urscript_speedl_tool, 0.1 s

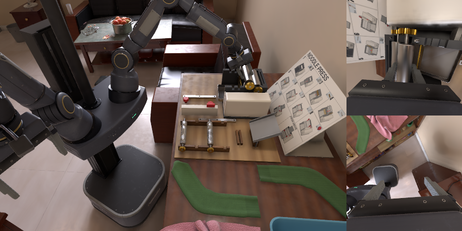R -315 392 256, 0 100 0, -52 0 -86, 110. L 332 630 929, 48 88 -5, -87 48 9, 39. Base. Camera 786, -4 69 72, 100 6 0

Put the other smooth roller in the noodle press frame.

speedl(in_tool([0.000, 0.000, 0.000, 0.00, 0.00, 0.00]), a=5) # right
rq_move(0) # right
speedl(in_tool([0.005, 0.003, 0.022, 0.00, 0.00, 0.00]), a=5) # left
rq_move(192) # left
set_base([0.000, 0.000, 0.00])
